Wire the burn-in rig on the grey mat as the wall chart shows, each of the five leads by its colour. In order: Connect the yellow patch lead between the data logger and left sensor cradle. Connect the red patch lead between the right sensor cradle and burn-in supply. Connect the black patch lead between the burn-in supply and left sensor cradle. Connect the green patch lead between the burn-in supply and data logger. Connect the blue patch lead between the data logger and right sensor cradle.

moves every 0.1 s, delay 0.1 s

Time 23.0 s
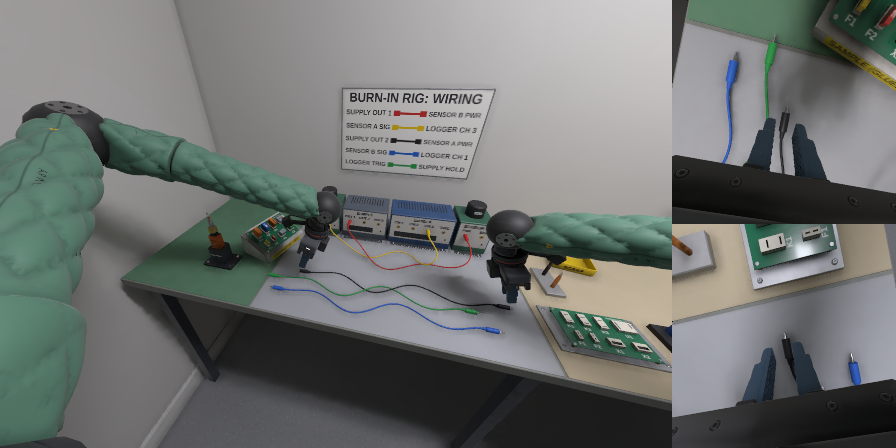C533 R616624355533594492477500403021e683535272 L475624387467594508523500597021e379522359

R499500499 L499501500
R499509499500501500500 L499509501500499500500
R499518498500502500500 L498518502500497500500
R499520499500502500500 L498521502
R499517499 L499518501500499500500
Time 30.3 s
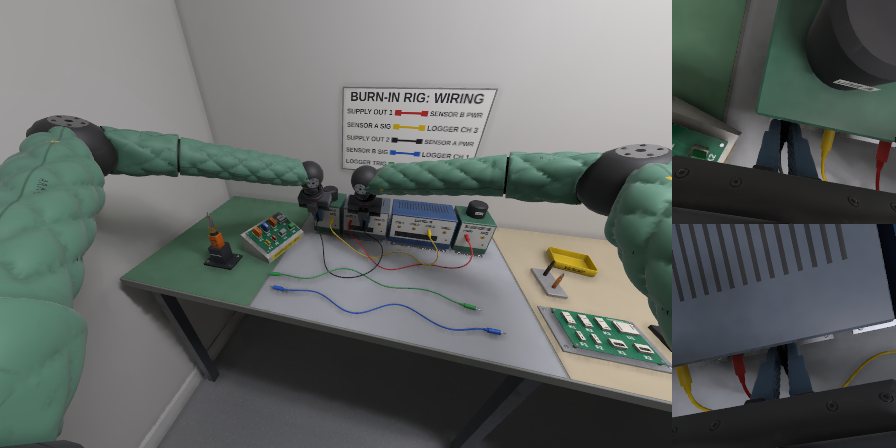C533 R527618432508594533597500477010e620535337 L484618442508594533597500477010e377528358

hold
R501497498500500500511 L501497498500500500511
R501497499
hold
R501498499 L500497499
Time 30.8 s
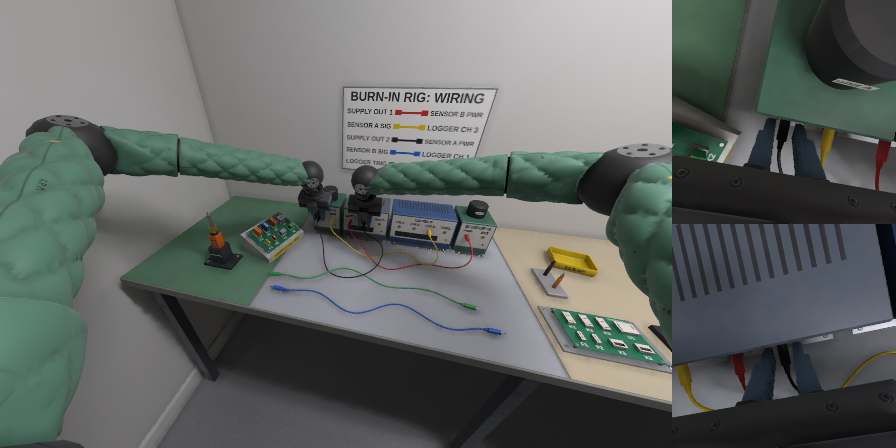C533 R527617432508594533597500477021e620535337 L484617442508594533597500477021e377528358

R501497499 L500497499
R501495496500501500500 L500495497
R505490486500504500500 L497491489500498500500
R512487475500509500500 L493487481501494500500
R524486461500519500500 L488486472501485500500e493494494
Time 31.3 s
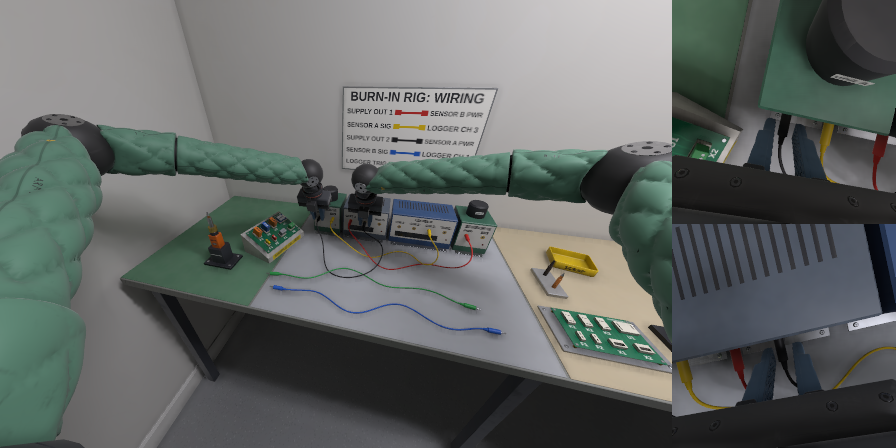C533 R528616429509594533597500474021e621533336 L483616440507594533598500478021e375527357

R536488451500529500500 L483488465500476500500e493491493
R543493446500532500500 L480492460499471500500e492494493
R544497447499529500500 L478496458499472500500e491498493
R547501446499528500500 L475500455500471500500e489500492
R548502446499528500500 L473502453500470500500e487502491
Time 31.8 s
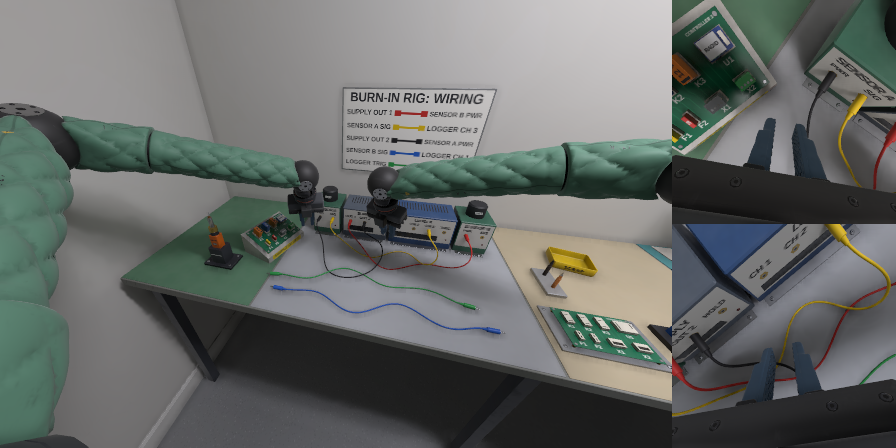C533 R546611405523594526574501433021e637526325 L474611422494594534598499520021e367522351

R548503446499527500500 L474505453499471501500e489504493
R548505446499527500500 L475506454499471501500e490505494
R549507448499528500500e533505468 L477508457499471500500e491506495
R548509450499530500500e532507467 L478510461499471500500e493508497
R546512452499532500500e531512468 L481512466499472501500e494511499
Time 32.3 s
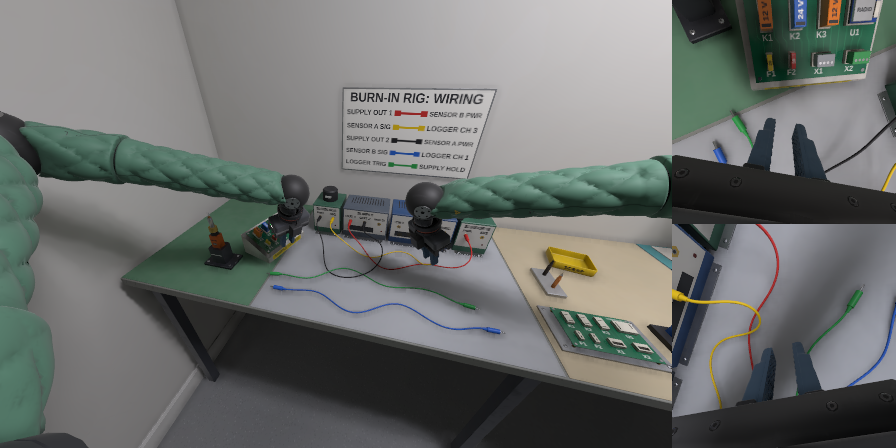C533 R573614376532594511530501405021e658526307 L459614397477594525572499569021e358523345

R544514454499533500500e529515468 L483514470499472501500e493524501
R534515464499530500500e521514477 L489513479500475500500e497524503
R522513476499526500500 L492512486500479500500
R512511486499519499500 L496509491500485500500
R507509493500512499500 L498507495500491500500
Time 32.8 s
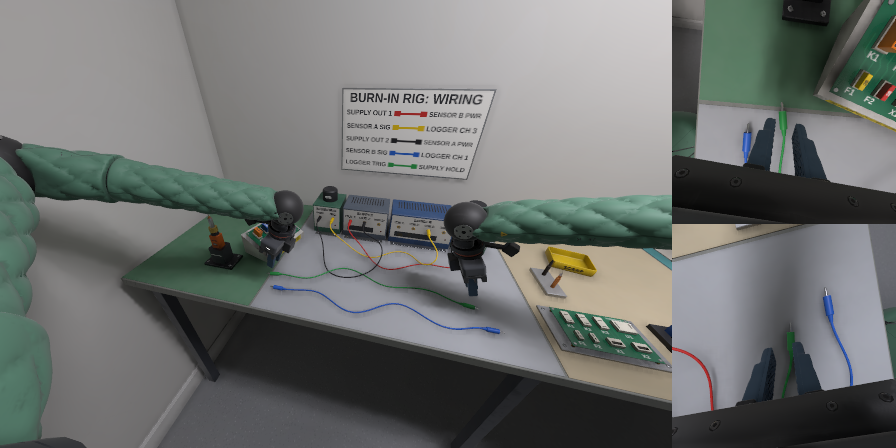C533 R592621356533594492475500403021e672531291 L451622384468594511532499595021e353532344

R503505497 L500503498500496500500
L500500498
R500499498500500500500
L500498499
hold
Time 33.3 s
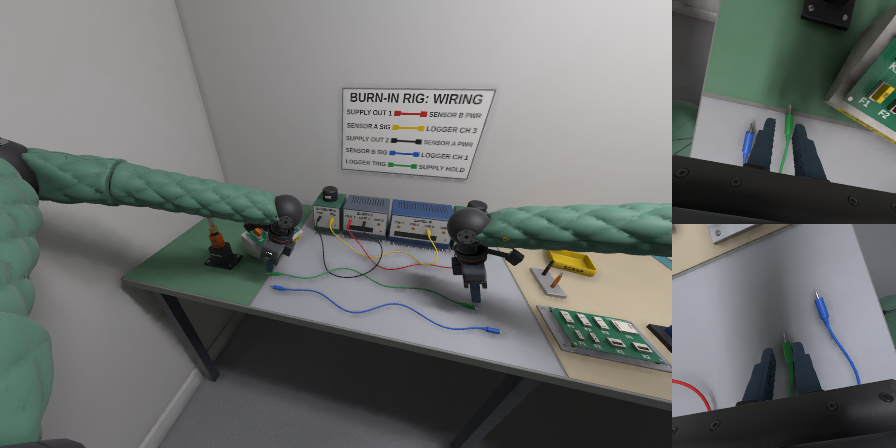C533 R594624355532594488465500406021e673533290 L451624383467594508524500597021e353533344

hold
R500499500
R499499500 L500498500
hold
R500498499
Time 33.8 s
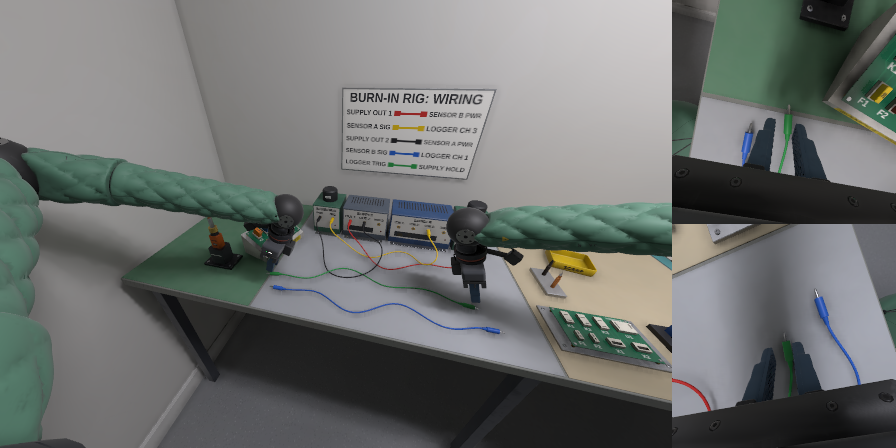C533 R593624355532594488465500406021e673533290 L451624383467594508524500597021e353533344

hold
hold
R499510499 L501508503500493500500
R497520499 L501518506500488500500
R498521500 L501521505500489501500
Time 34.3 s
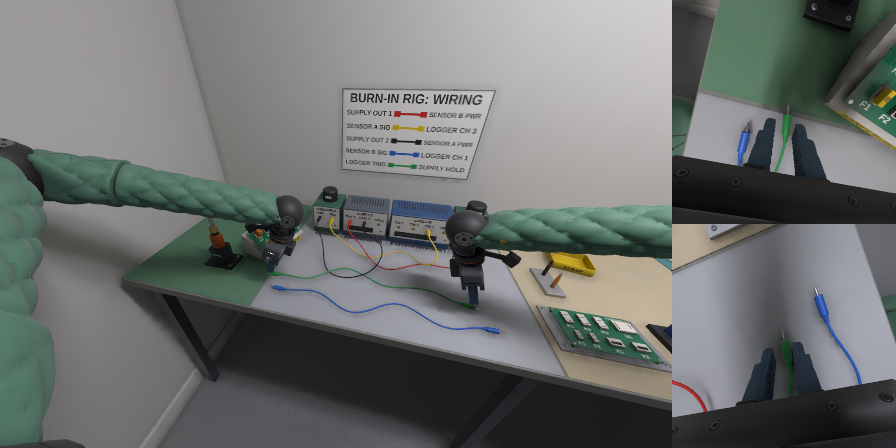C533 R593627355532594488465500407021e673534292 L451627385467594506517500599021e354534345

R499517500 L501518502500491500500e512507511
R499511498500501501500 L501511499500495500500
R500506498 L500506497
L500502498
R500500499 L500500499
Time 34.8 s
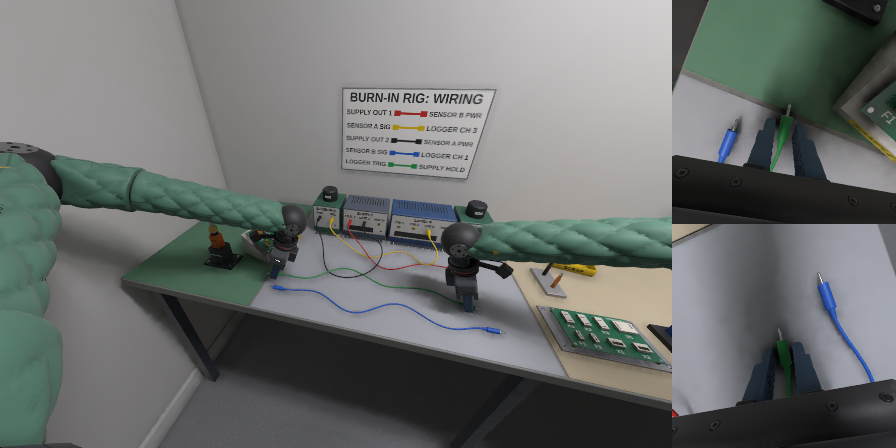C533 R592634355532594487464500407021e672539293 L451634385466594502506500600021e357537348

hold
hold
R500500499500499500479 L500500499500500500479
hold
R500500499500500500500
hold
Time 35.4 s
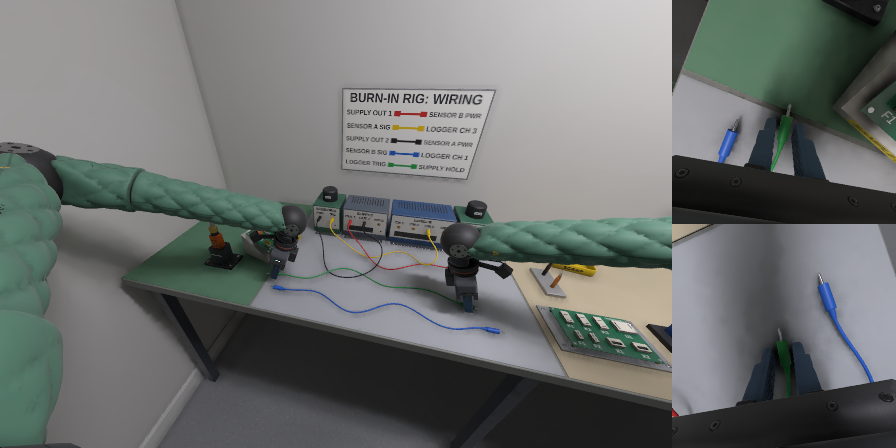C533 R592634355532594488464500407016e672539294 L451634385466594502506500600011e357537348

hold
hold
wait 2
R500487501500497500500e496493503 L507484498
R501474505500493500500e496486501 L517469497500502500500
R501467511500483500500e498484499 L529463497500514500500
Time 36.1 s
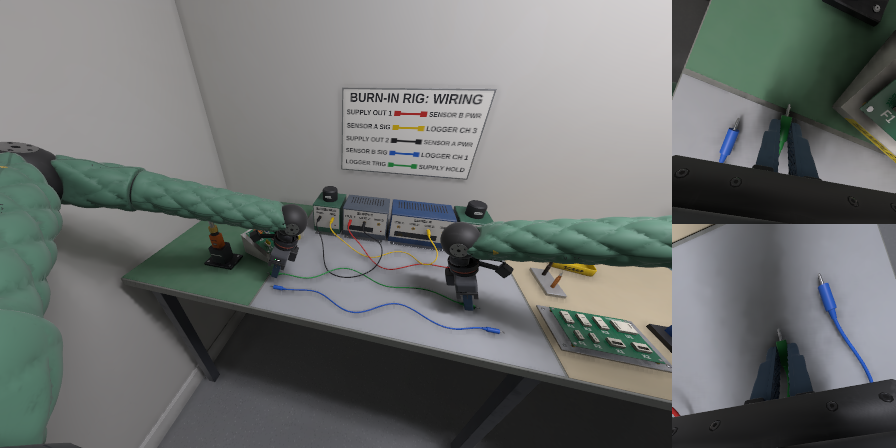C533 R592632355532594488466500406011e672537293 L452632385466594502506500600011e358536348

R501470517500473500500e498486500 L539466498500526500500
R501473523501468500500e496489502 L548471503500532500500
R501478528500468500500e496491503 L555478507500534500500
R501482533500468500500e496494504 L561484512500535500500
R500486535500468500500e496497505 L563488517500534500500
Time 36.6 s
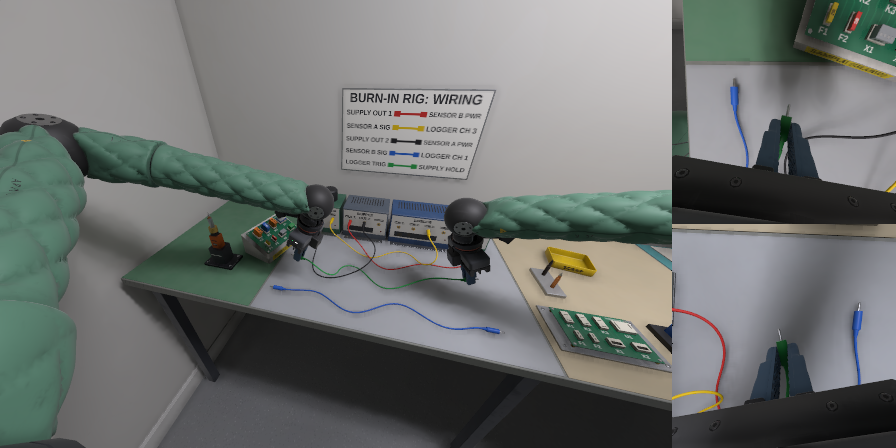C533 R592617369533594506520499402011e670528292 L478615387471594519557501582011e378524359

R501489537501468500500e496498505 L564492522500533499500
R500492538501468500500 L564495525501532499500
R500495539501468500500 L563498529501532499500e547503520
R500498539501468500500 L561501533500533499500e546507518
R500501539501467500500 L558503538500534499500e540513516
